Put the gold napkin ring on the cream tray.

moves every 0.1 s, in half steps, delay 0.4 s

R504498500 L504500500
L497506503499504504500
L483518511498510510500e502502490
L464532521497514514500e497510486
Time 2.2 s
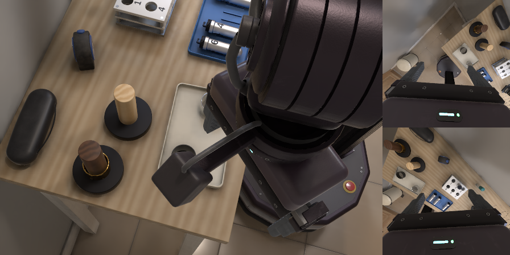C566 R473607381500600500450500587110e531536430 L520596277500600500450500586110e596532285

L448544530496516518500e480524486
L435554536495518519500e468536484
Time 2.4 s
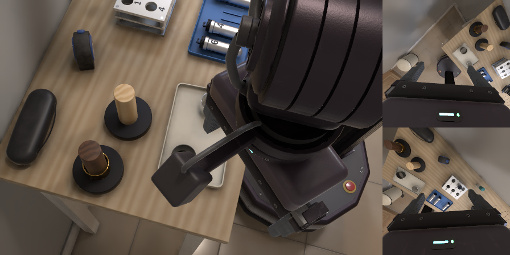C566 R473607381500600500450500587110e531536430 L519597277499600499451500587110e597532285

L430558540497518520500
L427560541496520522500
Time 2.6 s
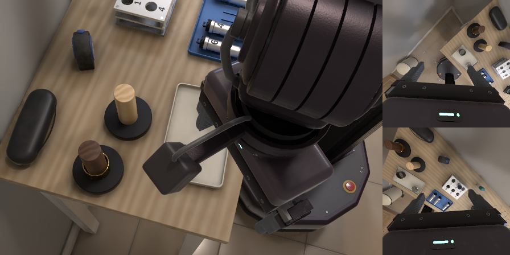C566 R473607381500600500450500587110e531536430 L515600279494600498456499590110e597533283

L428560539493522523500
L430560540493522523500
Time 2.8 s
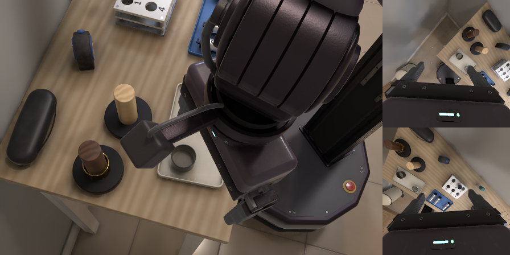C566 R473607381500600500450500587110e531536430 L508606283487599497462498592110e594536281

L431558542495522524500
L431562541496520522500
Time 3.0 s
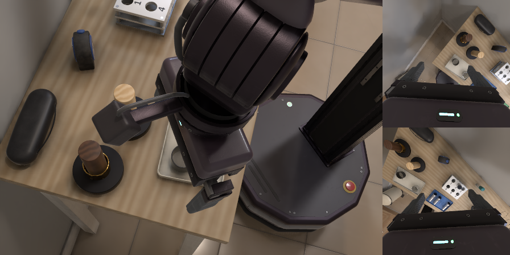C566 R473607381500600500450500587110e531536430 L499613288479598497469497595110e590540280

L433566537496520522500
L439572533495518519500
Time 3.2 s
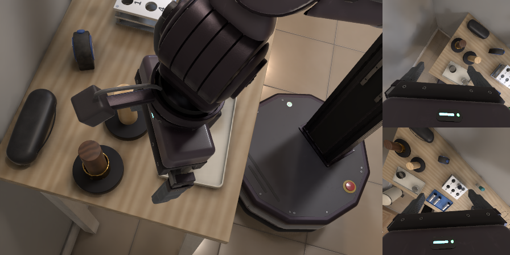C566 R473607381500600500450500587110e531536430 L491620292471596496477497597110e586544281

L446578529496516518500
L459580525496514516500
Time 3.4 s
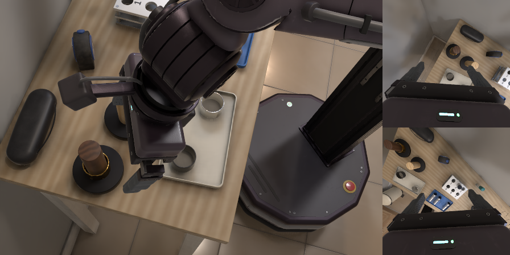C566 R473607381500600500450500587110e531536430 L483627297464593497485497599110e582549282

L472578517498510510500
L486564510500504506500
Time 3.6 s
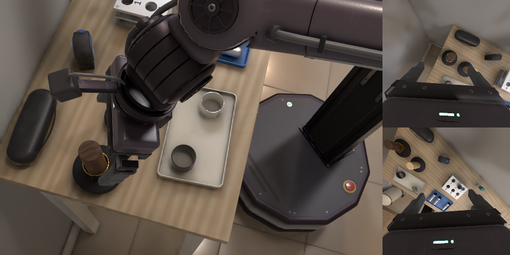C566 R473607381500600500450500587110e531536430 L475635300457590498492498600110e578555283

L497546503
L503524499
